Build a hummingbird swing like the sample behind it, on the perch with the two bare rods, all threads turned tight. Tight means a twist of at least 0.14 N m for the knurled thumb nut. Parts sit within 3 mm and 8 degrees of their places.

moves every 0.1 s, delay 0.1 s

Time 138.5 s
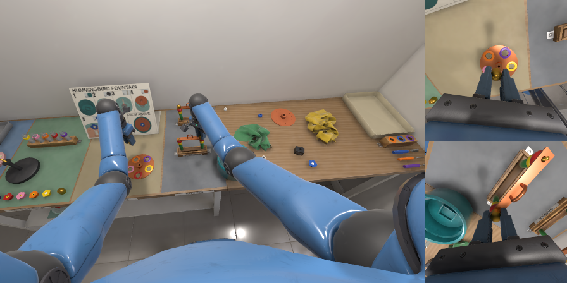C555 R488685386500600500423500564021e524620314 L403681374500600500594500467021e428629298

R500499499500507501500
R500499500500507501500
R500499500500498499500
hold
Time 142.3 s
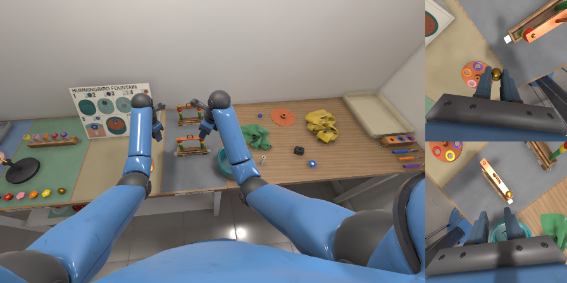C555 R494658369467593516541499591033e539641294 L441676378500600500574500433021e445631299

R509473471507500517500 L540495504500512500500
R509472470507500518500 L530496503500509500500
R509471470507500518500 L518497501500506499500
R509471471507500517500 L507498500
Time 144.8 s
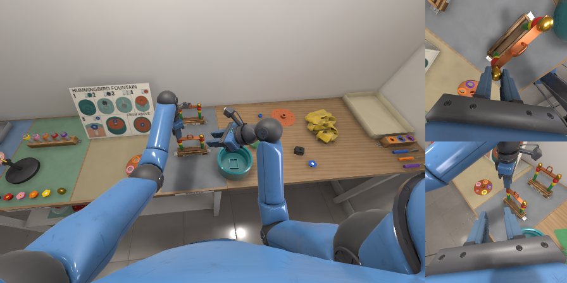C555 R501636347430564532541500591033e552651269 L460681383500600500564499423021e453627304

L500508500
L500506499
L500506499
L500506500
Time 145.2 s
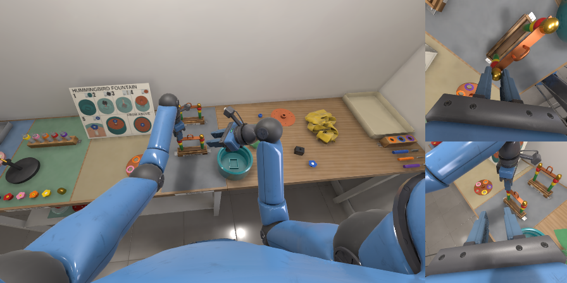C555 R501636347430564532541500591033e552651269 L460684383500600500564500423021e453627304

L500503500
hold
hold
L500501500500522500500
L500500500500545500500
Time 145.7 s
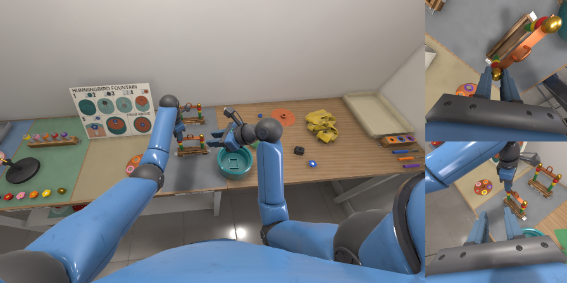C555 R501636347430564532541500591033e552651269 L460685383500600500560500420021e453627304

L500500501501553500500
L500500501501553500500
L500500500500553501500
L501500501500554501500
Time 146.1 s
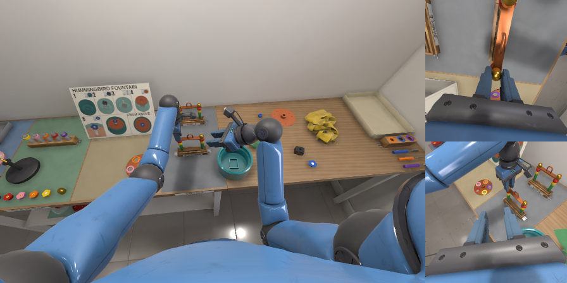C555 R501636347430564532541500591033e552651269 L460685383500600500485500401021e453627304

L501500501500553500500
L501500500500553500500
L501500500500553500500
L501500500500553500500
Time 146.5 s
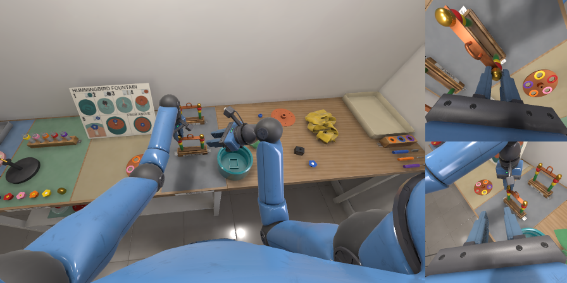C555 R501636347430564532541500591033e553651269 L460685384500600500418500443021e454627304

L502501500500553500500
L502501500500553500500
L502501500500554500500
L502501500500554500500
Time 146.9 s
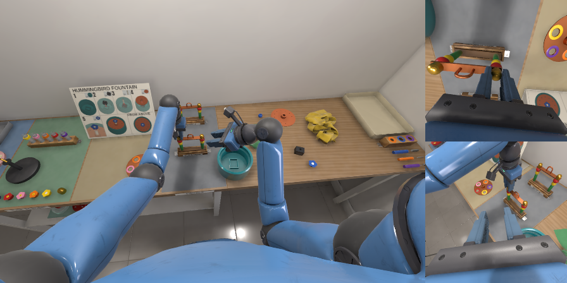C555 R501636347430564532541500591033e553651269 L460685384500600500402500520021e454627304

L502501500500553500500
L502501500500553500500
L502501499500553500500
L502501499500553500500
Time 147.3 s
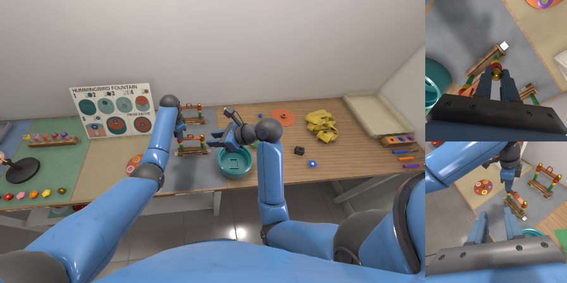C555 R501636347430564532541500591033e553651269 L460685384500600500448500585021e454627304

L502501499500553500500
L501501499500554500500
L501501500500554500500
L501501500500553500500
